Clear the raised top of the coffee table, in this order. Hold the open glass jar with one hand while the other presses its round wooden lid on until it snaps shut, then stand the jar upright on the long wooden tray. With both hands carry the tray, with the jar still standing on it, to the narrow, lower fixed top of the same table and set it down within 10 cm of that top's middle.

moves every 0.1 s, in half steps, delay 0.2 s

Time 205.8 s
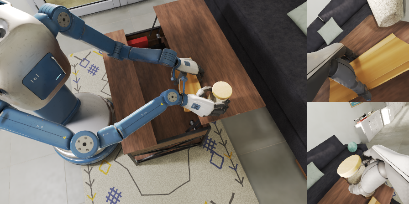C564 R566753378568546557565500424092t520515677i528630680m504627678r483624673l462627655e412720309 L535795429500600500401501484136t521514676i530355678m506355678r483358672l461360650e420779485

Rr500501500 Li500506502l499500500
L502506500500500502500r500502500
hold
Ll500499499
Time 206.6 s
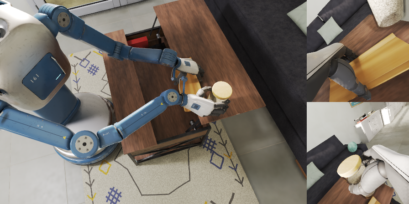C564 R566753378568546557565500424092t520515677i528630680m504627678r483625673l462627655e412720309 L535795429500600500401500483136t521513676i530355678m506355678r483358672l462365652e421779484

L510506502500488500500
L508506500500488500500
Rt505525497r500501500 L506506499
Lt505489503i499504501r499502500
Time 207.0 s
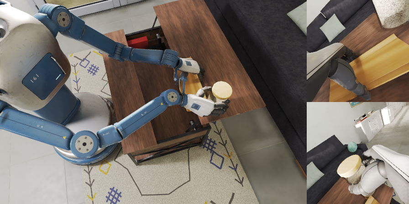C564 R566753378568546557565500424092t520515677i528630680m504627678r483624673l462627655e412720309 L537795430500600500403500477136t519513676i530356678m506355678r483358673l462365652e422779482

hold
L502506500
hold
Rr500499500 L502506500500494500500t505489503m499504500r500503501
L504506501500490498500
L504504501500488498500
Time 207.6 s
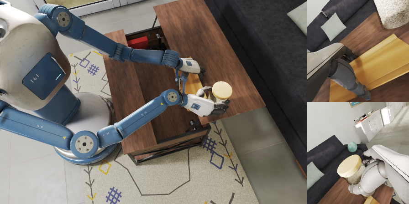C564 R566753378568546557565500424092t520515677i528630680m504627678r483625673l462627655e412720309 L538795430499600500403499475136t520513676i530356678m506355678r482357672l462365652e423779481

L502504502500490500500
L502506502500492500500
Rr500501500
L502506500
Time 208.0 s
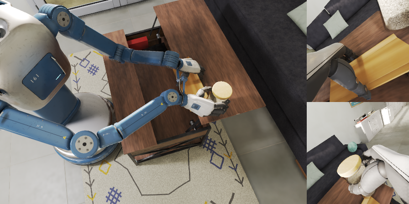C564 R566753378568546557565500424092t520515677i528630680m504627678r483624673l462627655e412720309 L538794430499600500405500470135t522512676i529356678m506356678r482358673l462365652e423779479

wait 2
Lt501495501i500502500m500502500r500501500l499497499
Ri500493501r500499500 Lt500499500i500501500m500500501r500500501l500499500
Lt500501500i500499500m500499500r500499500
Li500500501m500499500r500499500
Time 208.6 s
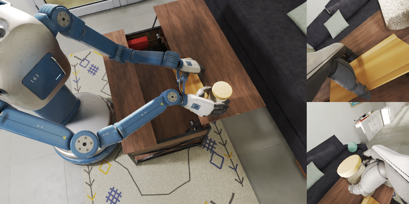C564 R566753378568546557565500424092t520515677i528630680m504627678r483625673l462627655e412720309 L538795430499600500405500469136t521513676i529356678m506356678r482358673l461364652e423779478

Lt501500500i500499500m500499500r500499500l500499500
Lt501500500i500499500m500498500r500498500l500498499
Rr500501500 Lt501504498i500491496m500495499r500495500l500496498
Lt500508496i500490495m500491497r500489497l499491496
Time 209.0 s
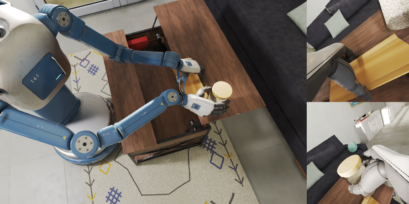C564 R566753379568546557565500424092t520515677i528630680m504627678r483624673l462627655e412720309 L538795430500600501405500468136t521515675i529355678m506354678r482356673l462364651e423780478

Lt500511494i500488494m500490495r500487495l499488494
Lt499509495i501487493m500490495r500490494l499486492
Rr500499500 Lt500505497i501489494r500493496l500491495
Li500495496m500497498l499489492
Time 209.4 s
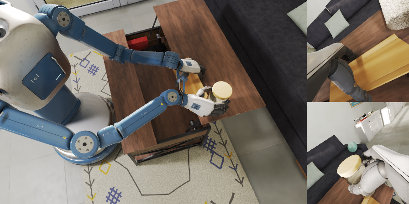C564 R566753378568546557565500424092t520515677i528630680m504627678r483625673l462627655e412720309 L538795430500600501405500468136t522524671i529349676m506344674r482344669l461356647e423780478

Lt499501499
hold
Rr500501500 L502496500t501500500
L502482500t501500500
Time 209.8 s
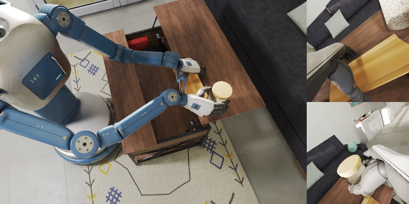C564 R566753378568546557565500424092t520515677i528630680m504627678r483624673l462627655e412720309 L538795430500600501405500468136t521527669i530341671m505340671r482339666l461345640e423780478

L502466500
L502452500
Rr500499500 L502446500
L502444500
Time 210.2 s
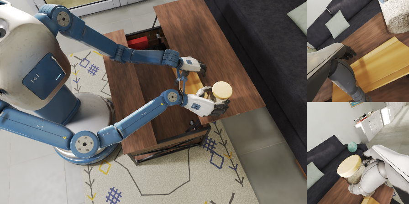C564 R566753378568546557565500424092t520515677i528630680m504627678r483625673l462627655e412720309 L538790430500600500405500468136t522527669i530341671m505340671r482339666l460343638e425779478

L500454500e531482496
L502462500e529482498
Rr500501500 L502480502
hold
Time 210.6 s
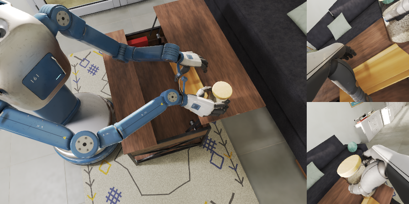C564 R566753378568546557565500424092t520515677i528630680m504627678r483624673l462627655e412720309 L538778430500600501405500468136t522527669i529341671m505340671r482339666l460343638e430776477

hold
hold
Rr500499500 L502498500502502498500t500496502i500505502m500503502r500505503l500501501
L504488501507506495500t500492505i500508505m500507505r500508505l500504504
L508474502516514493500t500490506i500510506m500510506r500511506l500507506
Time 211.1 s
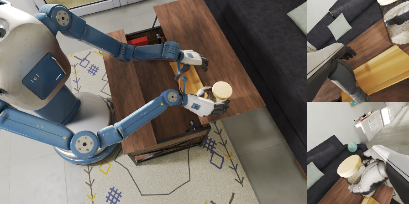C564 R566753378568546557565500424092t520515677i528630680m504627678r483625673l462627655e412720309 L538776430500600501405500468136t522527669i529341671m505340671r482339666l460343638e431775477

L510460502525522489500t500489505i500511505m500511504r500511503l500509507
Rr500501500 L512444502536530485500t500489504i500511503m500511502r500511501l500509506
L511436504544536483500t500489502i500511501m500511501r500511500l500508505
L511428504551540482500i500509500m500510501r500510500l500507504
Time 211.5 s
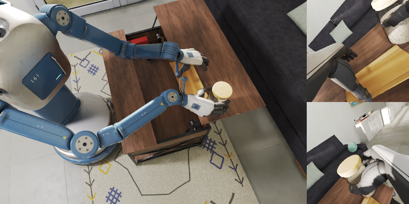C564 R566753378568546557565500424092t520515677i528630680m504627678r483624673l462627655e412720309 L539770430506599511403508477136t522517675i529351677m506350677r482351672l460350644e434772481

L507428504557544481500i500509500m500510500r500510500l500506503
Rr500499500 L505432505559546481500t499497500i501509500m500510500r500510500l500506503
L501440506560546484500t500494500i501510500m500511500r500511500l500507503e531428576
L498450508562544486500t500491500i500510500m500511500r500511500l500507503e525426577
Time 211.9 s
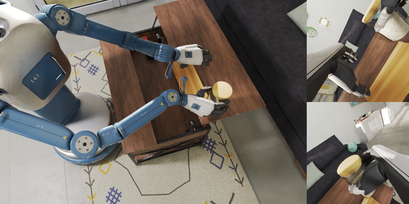C564 R566753378568546557565500424092t520515677i528630680m504627678r483625673l462627655e412720309 L543755433526587542403524511121t522506677i529365678m506363678r482364672l460360650e442762493

L494458509562542488500t500490500i500510500m500511500r500511500l500508503e519426575
Rr500501500 L490470510563542490500t500490500i500510500m500511500r500511500l500508503
L487478514563542490500t500489500i500511500m500511500r500511500l500509502
L483490515563542492500t500489500i500511500m500511500r500511500l500510501
